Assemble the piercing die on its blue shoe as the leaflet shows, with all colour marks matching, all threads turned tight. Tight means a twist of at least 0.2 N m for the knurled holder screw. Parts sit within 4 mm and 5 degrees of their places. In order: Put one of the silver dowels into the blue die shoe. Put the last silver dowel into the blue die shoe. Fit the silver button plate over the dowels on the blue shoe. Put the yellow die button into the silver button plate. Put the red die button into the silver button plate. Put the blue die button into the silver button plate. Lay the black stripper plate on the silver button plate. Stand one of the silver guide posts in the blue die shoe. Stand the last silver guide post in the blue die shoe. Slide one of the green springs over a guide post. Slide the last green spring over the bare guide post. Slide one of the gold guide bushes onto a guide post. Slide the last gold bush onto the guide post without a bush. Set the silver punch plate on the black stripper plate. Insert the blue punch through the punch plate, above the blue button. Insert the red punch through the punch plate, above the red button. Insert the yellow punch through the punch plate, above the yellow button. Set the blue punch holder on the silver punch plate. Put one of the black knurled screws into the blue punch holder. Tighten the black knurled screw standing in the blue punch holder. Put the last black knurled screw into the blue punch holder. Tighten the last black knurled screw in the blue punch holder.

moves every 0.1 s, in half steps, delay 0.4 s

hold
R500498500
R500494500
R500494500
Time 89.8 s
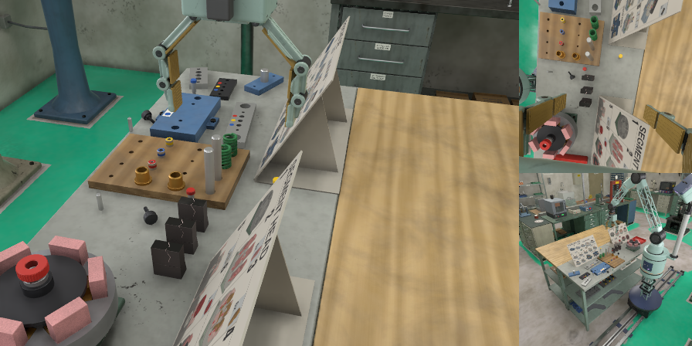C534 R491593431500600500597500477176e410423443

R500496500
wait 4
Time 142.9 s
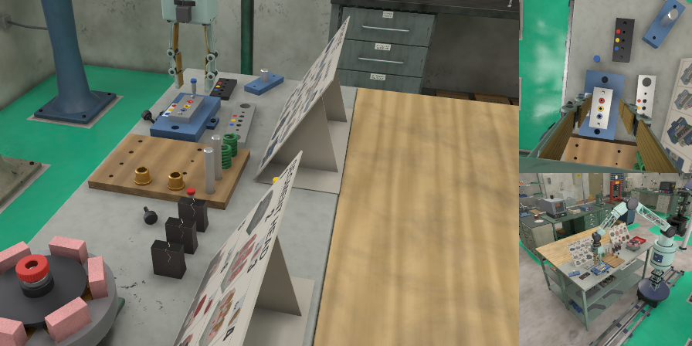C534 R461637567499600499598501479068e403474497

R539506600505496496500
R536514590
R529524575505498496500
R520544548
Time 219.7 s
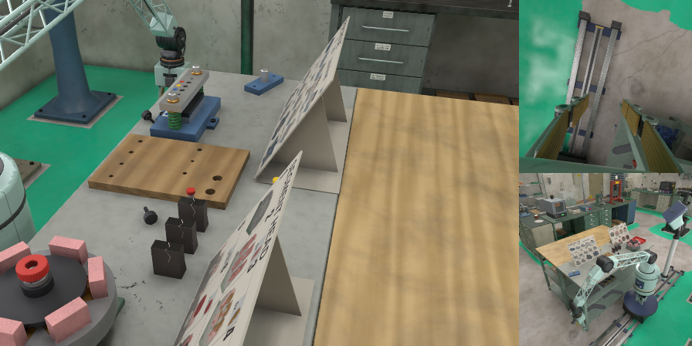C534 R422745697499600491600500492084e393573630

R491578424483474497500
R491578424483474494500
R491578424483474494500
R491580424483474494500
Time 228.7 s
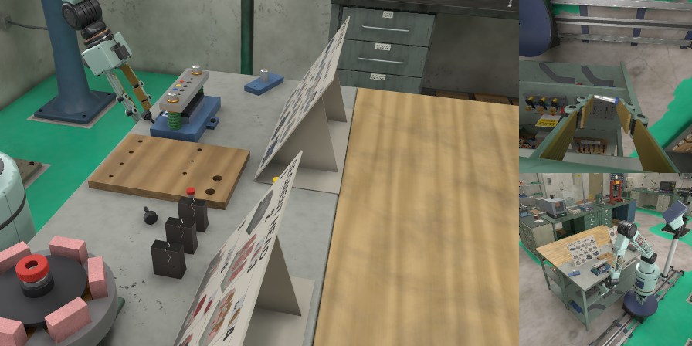C534 R410685617545589487529499596059e364498592

R517388503500494512500
R534398498502490513500
R562420491502482513500
R585446485502474513500
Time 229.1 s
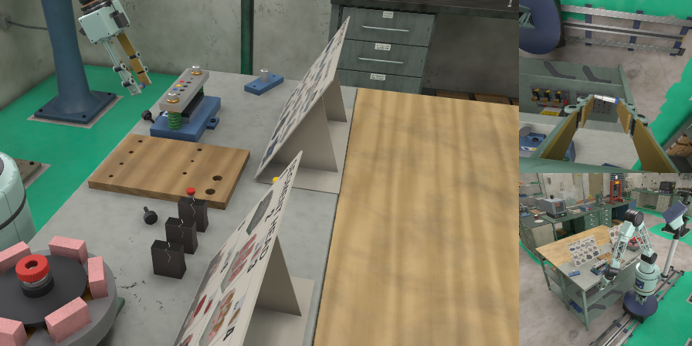C534 R410658618539592491523499597059e360477565

R602474483503472511500
R610492479504474509500
R614502476503474507500
R612506475500474507500
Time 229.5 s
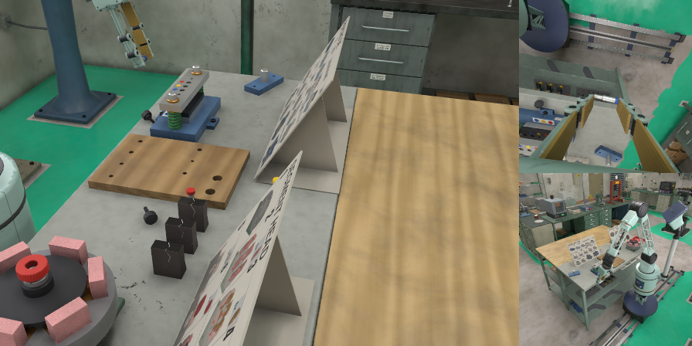C534 R417640617532595495515500599059e362470550

R612506475500474507500
R609508476500474507500
R599510477499476506500
R583512481500476504500
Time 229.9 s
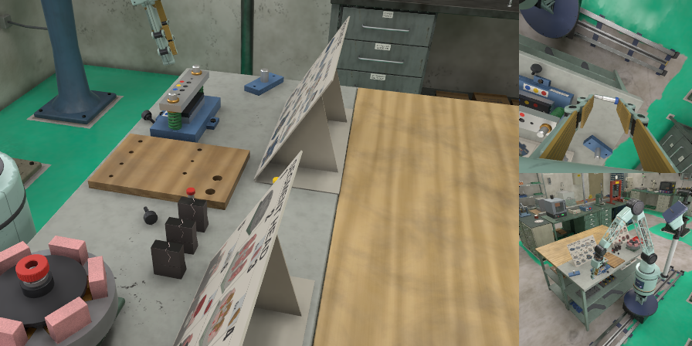C534 R439638613523597502495499600059e375470543

R564520488499482502500
R547528489500490500500
R532544494
R522558495
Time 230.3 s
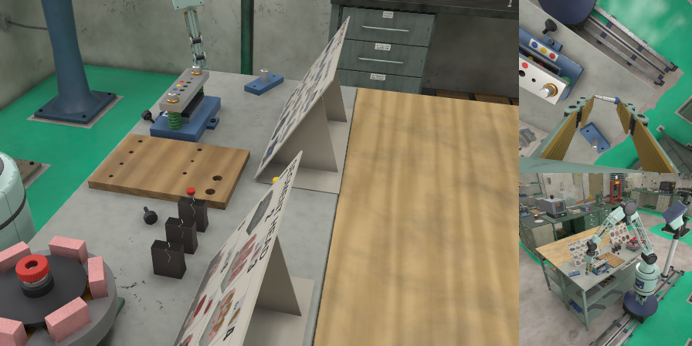C534 R461639608513599506476498597059e390474541

R511554497
R503538499
R499516502
hold
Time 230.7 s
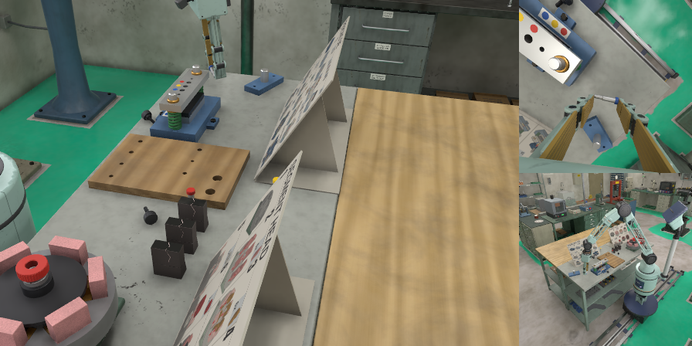C534 R472645605510599506467497594059e401479543

R498500499
hold
R500500500
R500498500499500502500
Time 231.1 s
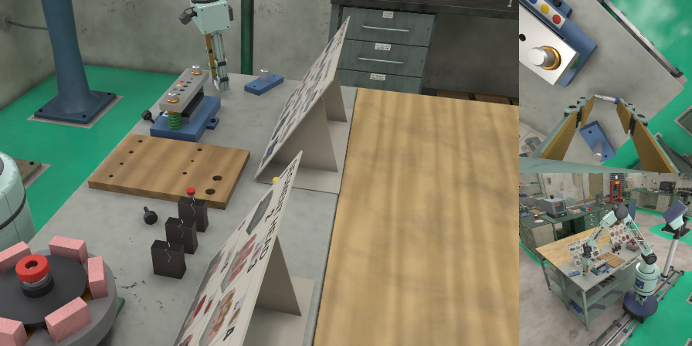C534 R474654605512599506467498595059e405483546

R500502500
R500510500
R500516500
R500516500
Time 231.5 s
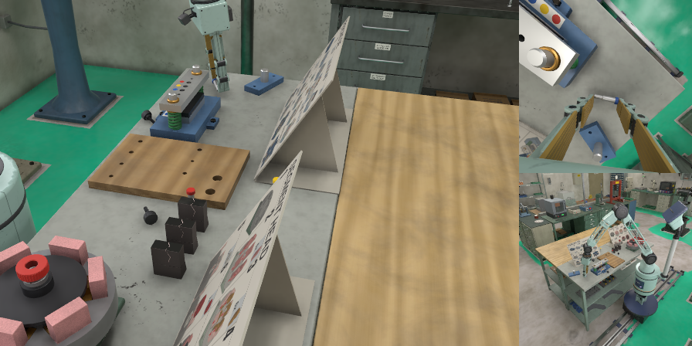C534 R474654605512599507468498595059e405483546

R500512500501500498515
R500506500
R500502500500500500500
hold
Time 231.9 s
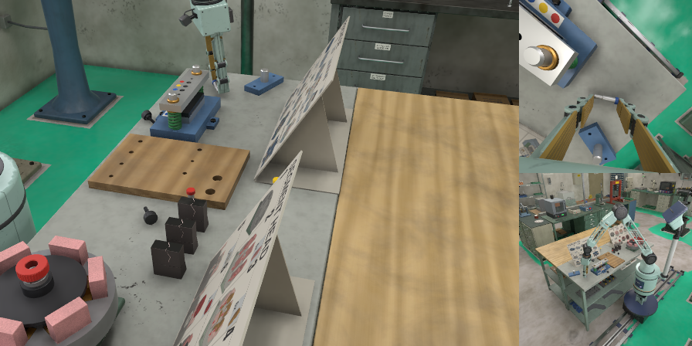C534 R474656605511599506468498595059e406484548

R500500500
hold
hold
hold
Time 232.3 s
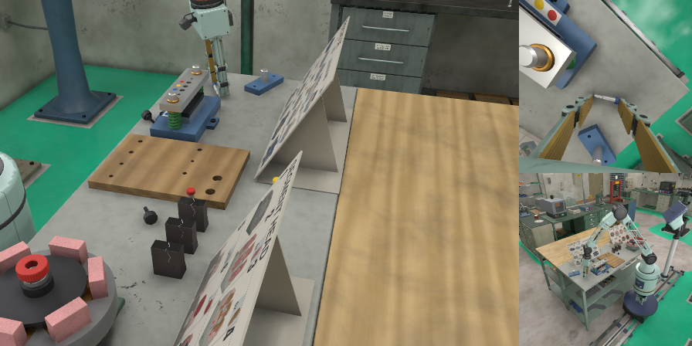C534 R474657605511599506467498595072e407484548

R500474500
R500448500
R497424501
R498426503500502500462
R497444505503512492500
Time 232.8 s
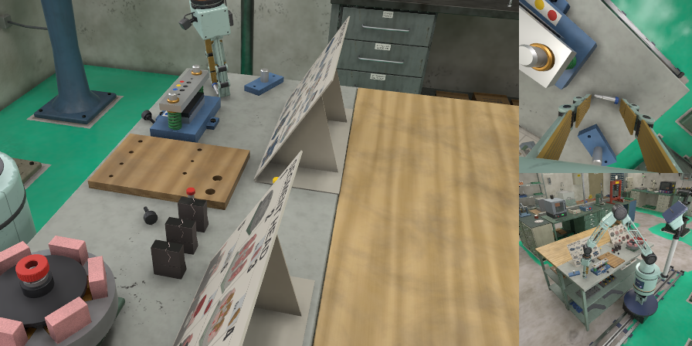C534 R474657605511599506468498595074e407485548

R499470509502522485500
R497488508503528480500
R499494506501528479500
R497496505501528479500
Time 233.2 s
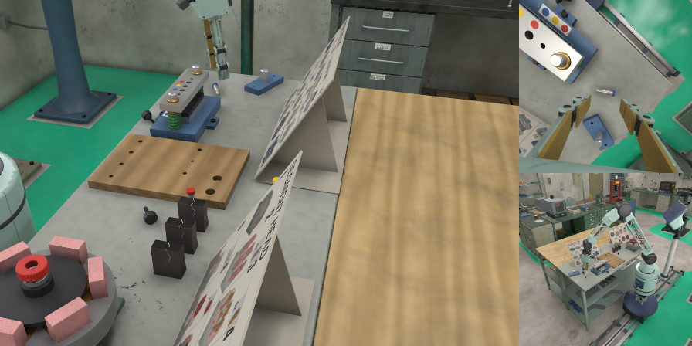C534 R473641606514599507471497596074e398477541

R497498505500526481500
R498498503498526480500
R498498503498528480500
R499500506497528479500
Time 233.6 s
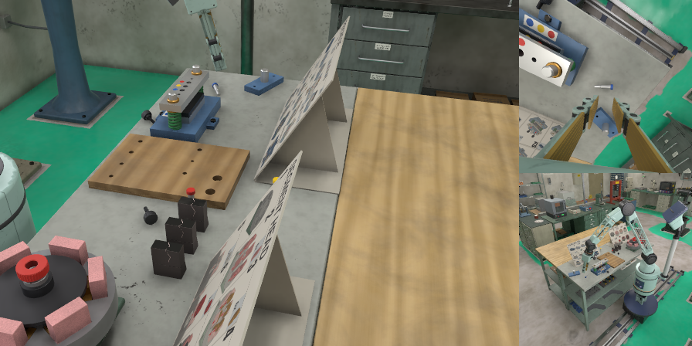C534 R473639607527596505488498599036e393475542

R500498504497528479500
R499498506495530478500
R497498505491538473500
R496498510488544469500
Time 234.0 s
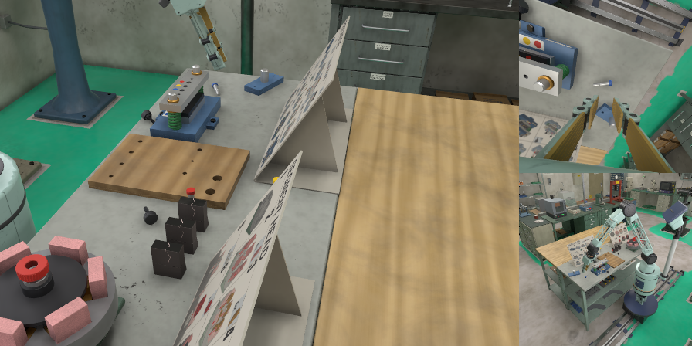C534 R472639608539592498508498600036e388475546

R495500511483548466500
R496500510477554465500
R494502510474556465500
R495504508472554469500
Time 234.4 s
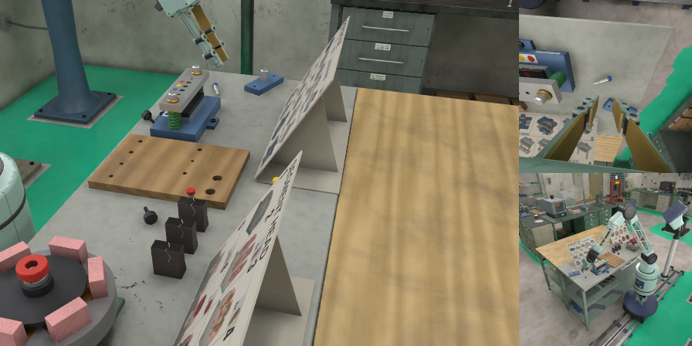C534 R472638609552584484532498595036e385478555

R494504506470550472500
R495506504468548475500
R495506504468548480500
R495506504467548482500
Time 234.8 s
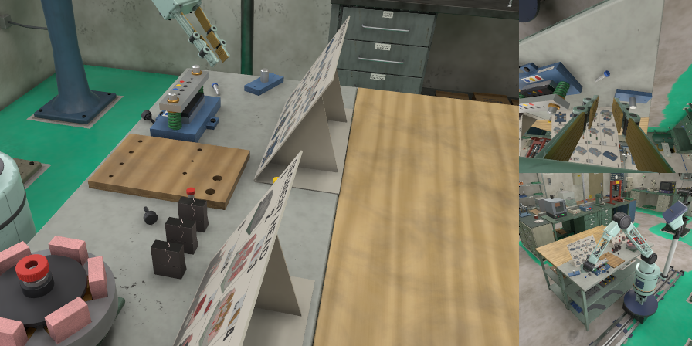C534 R471638611557567453565499576036e385492576

R493506503465548485500
R492520505470538488500
R493542507478524493500
R492548505486512496500
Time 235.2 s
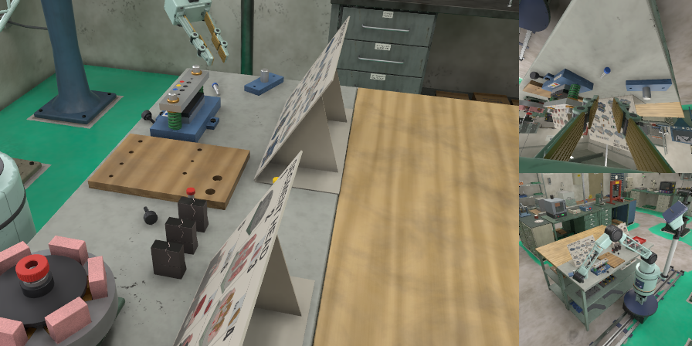C534 R470638612541545421589499546036e396521601

R496544502
R498526499
hold
hold
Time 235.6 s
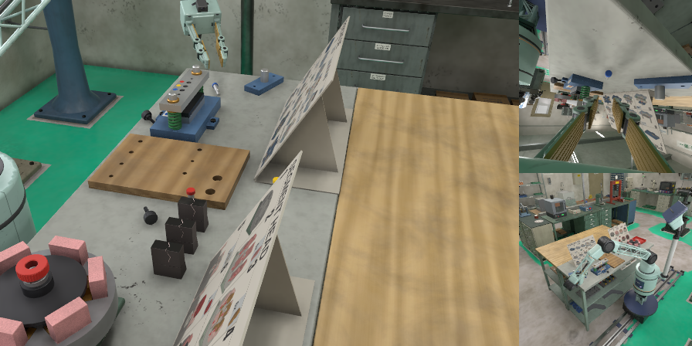C534 R469643614527532409596500528036e403538610

R500504500
R500516500500498500500
R498530499500496500500
R498540499
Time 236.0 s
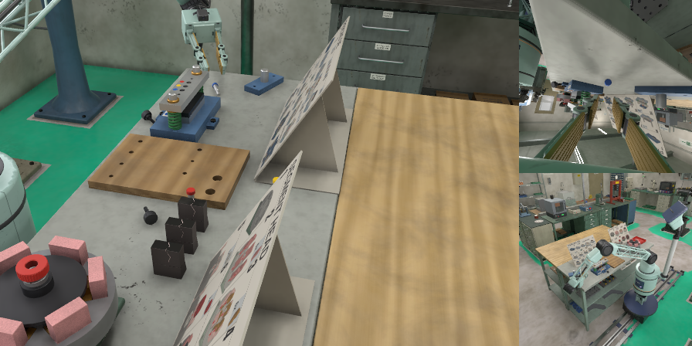C534 R469648614526529408596500527036e405545613

R500540500
R502534501
R500524500
hold
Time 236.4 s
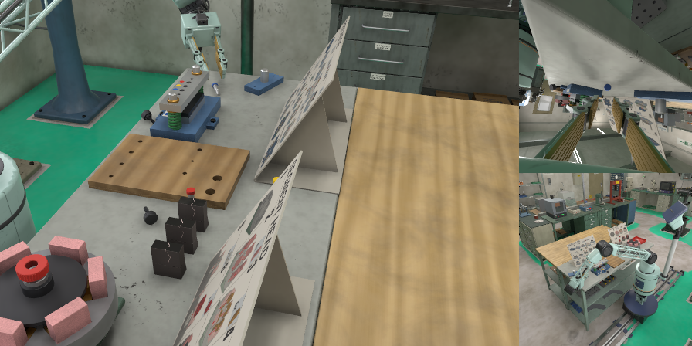C534 R468652614527529408596500529036e405547614

hold
R500500500502498501464
R500500500
hold
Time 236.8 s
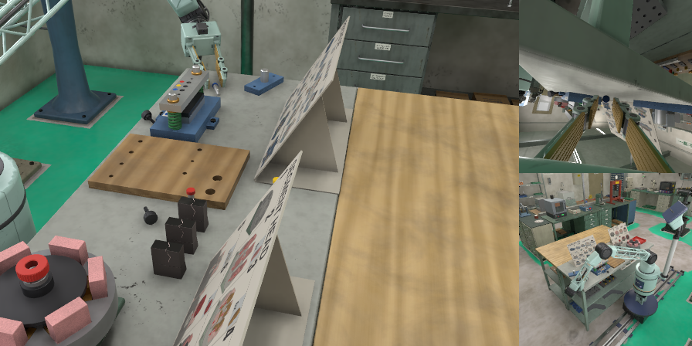C534 R469659614528529408596500529036e406552616

hold
hold
hold
hold
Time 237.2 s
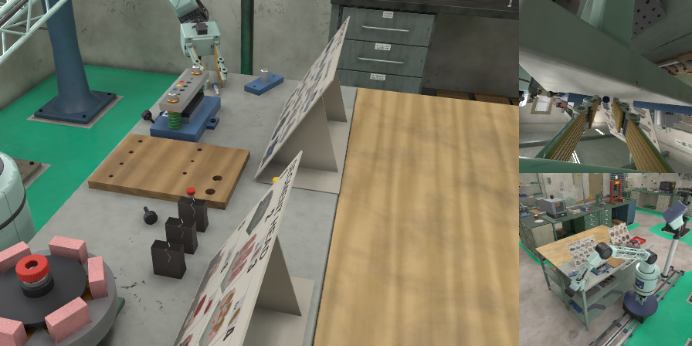C534 R469659614528530409596500530031e405551616

hold
R500478500
R500452500
R500428500
R499418497502502501500
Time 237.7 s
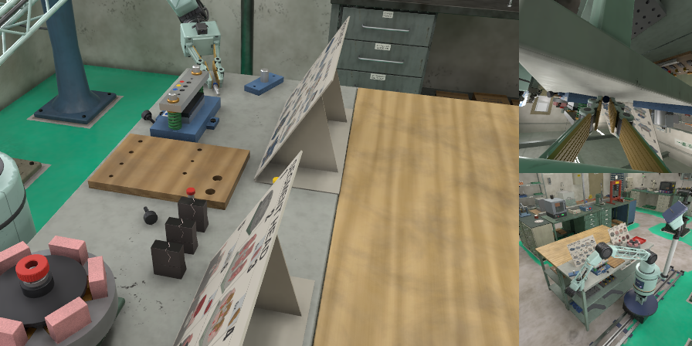C534 R469659614528530409596500530017e405551616

R497414486508502503500
R495416474514502504500
R492426460524502508500
R489438453529502511500
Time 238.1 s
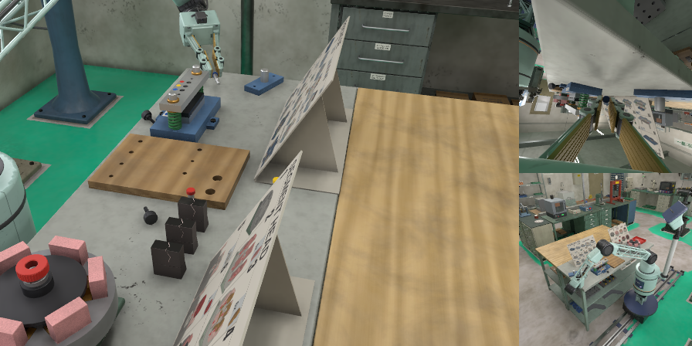C534 R469645614528531409595500530017e403541612

R488442450531502510500
R490446451533502511500
R490446449533502511500
R490450449535502512500
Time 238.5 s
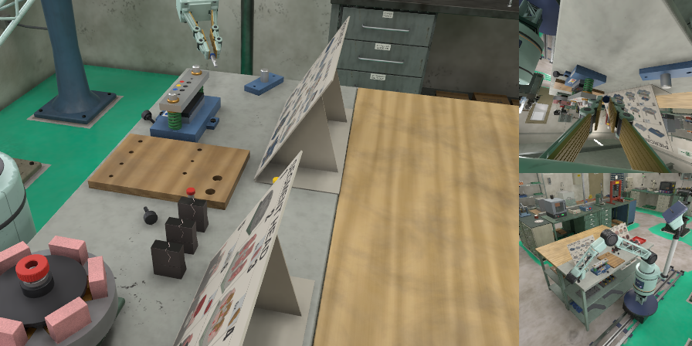C534 R467630606527545415595500530017e399518597

R488454443535502512500
R489460442535502512500
R489470446533502511500
R490482451530502512500
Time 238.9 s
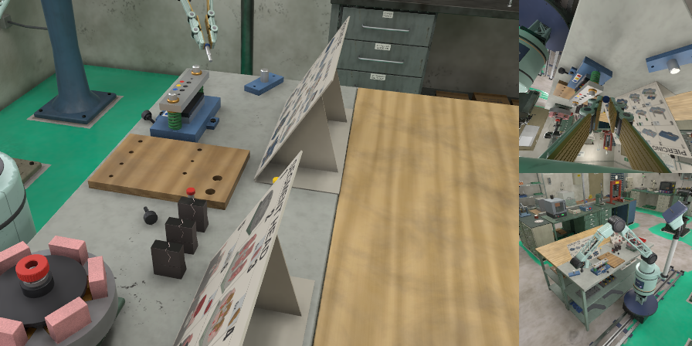C534 R465620596524563426595500530017e395500581

R490492449535502512500
R487496438541502514500
R485498429545500514500
R486500432545500514500
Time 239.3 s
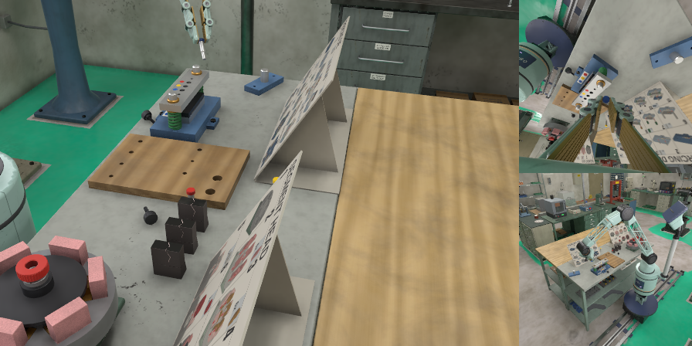C534 R463613585518580443595499530017e389481557

R486500435543500515500
R487498438538500514500
R489498442536500513500
R490500444533502511500
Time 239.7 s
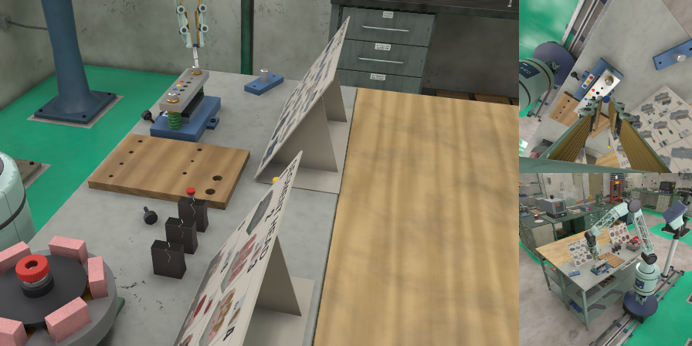C534 R459613570509596472596500530017e381466526

R490500449533502511500
R489502453533500511500
R492506460528500508500
R496514469517500506500
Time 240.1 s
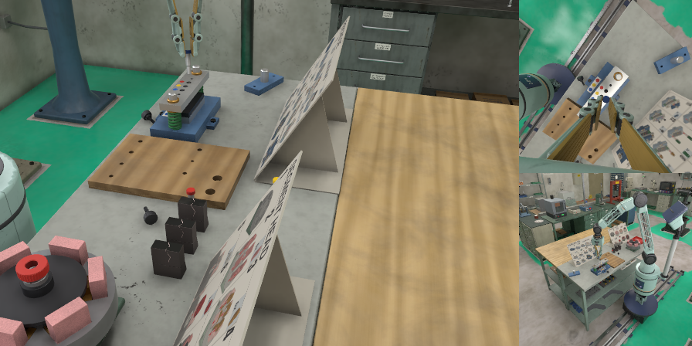C534 R457613557500600500596500529017e375460508

R495520478
R497524489499498502500
R498520496
hold
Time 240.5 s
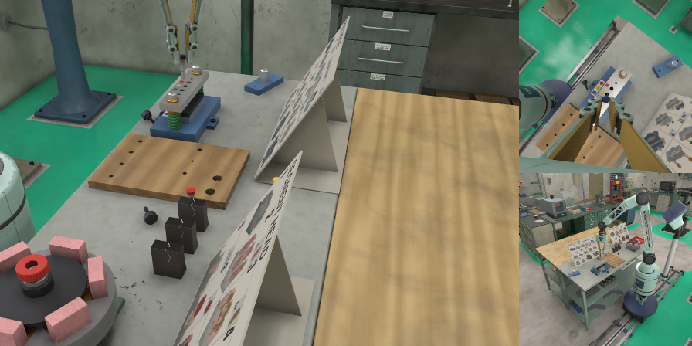C534 R455614549494598520596499529017e373459499

hold
hold
R500510500
R500520500
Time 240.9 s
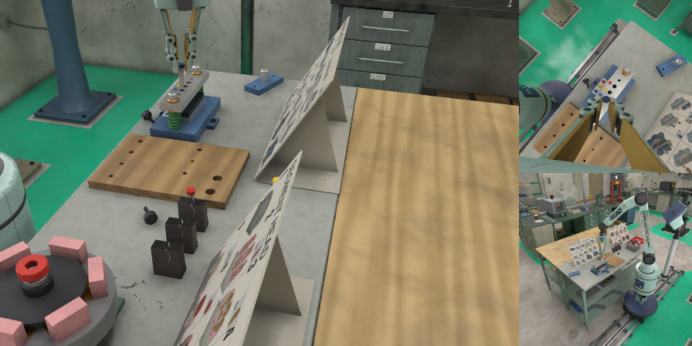C534 R455619547493597521595500530017e376459498

R503528499
R501528498
R500534500
R500536500
